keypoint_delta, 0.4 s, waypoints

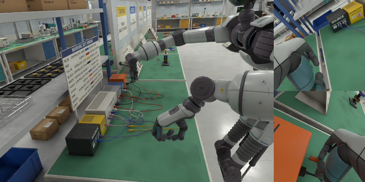R -61 633 1626, -5 98 -17, 32 18 93, 0, tips 23 46 133, 28 67 135, 9 55 84. L 101 489 608, -1 100 -1, 100 1 4, 10, tips 24 -37 133, 26 -80 135, 8 -54 93. Base. Camera 675, -2 40 92, 100 5 0

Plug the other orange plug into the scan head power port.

R479501503498498496501500505t501504498i500496498m500500499 L500500500504500500495500500t500500500i500500500m500500499
